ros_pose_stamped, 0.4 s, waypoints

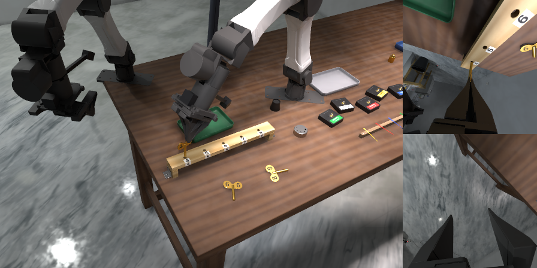R 399 -297 127, -3 -1 -100, 2 100 -1, 75. L 428 2 101, 48 -41 -77, 65 76 0, 1. Camera 992 107 674, -71 -10 -70, -15 99 2
right_pose: {position: {x: 0.3994, y: -0.2970, z: 0.1268}, orientation: {x: -0.011, y: -1.000, z: 0.003, w: 0.016}}
right_gripper: {position: 0.0750}
left_pose: {position: {x: 0.4281, y: 0.0022, z: 0.1005}, orientation: {x: 0.326, y: 0.883, z: -0.117, w: 0.316}}
left_gripper: {position: 0.0009}

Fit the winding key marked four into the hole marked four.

right_pose: {position: {x: 0.3994, y: -0.2969, z: 0.1268}, orientation: {x: -0.010, y: -1.000, z: 0.003, w: 0.016}}
left_pose: {position: {x: 0.4288, y: 0.0023, z: 0.0982}, orientation: {x: 0.326, y: 0.883, z: -0.117, w: 0.316}}
left_gripper: {position: 0.0000}
